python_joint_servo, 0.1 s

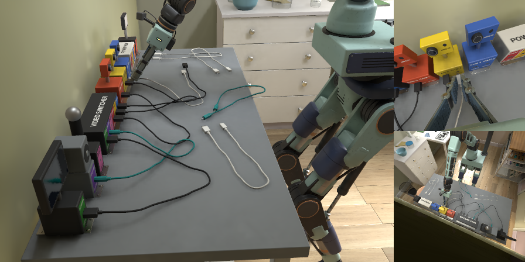R joints 8 46 1 101 -62 -4 56, 685 -62 850, 57 0 -82, -1 -100 -1, 11. Torso joints 360. Base. Camera 516 1093 1313, -2 -86 -51, -100 3 -2
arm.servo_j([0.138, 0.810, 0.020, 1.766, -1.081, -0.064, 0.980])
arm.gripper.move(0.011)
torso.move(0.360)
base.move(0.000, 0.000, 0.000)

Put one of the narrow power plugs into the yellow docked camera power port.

arm.servo_j([0.117, 0.819, -0.011, 1.750, -1.171, -0.087, 1.088])
arm.gripper.move(0.000)
